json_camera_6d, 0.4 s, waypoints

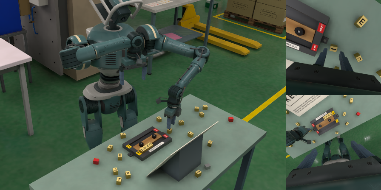R -48 -75 1643, -5 85 52, -86 23 -46, 110. L 155 164 1873, -7 85 52, 53 -41 74, 39. Base. Camera 1163, 6 -85 -52
{"right": {"position": [-0.048, -0.075, 1.643], "rotation": [0.513, 0.471, -0.718, -0.857, 0.228, -0.462], "gripper": 0.110}, "left": {"position": [0.155, 0.164, 1.873], "rotation": [-0.846, -0.323, 0.425, 0.530, -0.409, 0.743], "gripper": 0.039}, "base": [0.000, 0.000, 0.000]}

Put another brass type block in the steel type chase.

{"right": {"position": [-0.048, -0.075, 1.643], "rotation": [0.513, 0.471, -0.718, -0.857, 0.228, -0.462], "gripper": 0.110}, "left": {"position": [0.155, 0.167, 1.875], "rotation": [-0.849, -0.320, 0.421, 0.525, -0.412, 0.745], "gripper": 0.039}, "base": [0.000, 0.000, 0.000]}
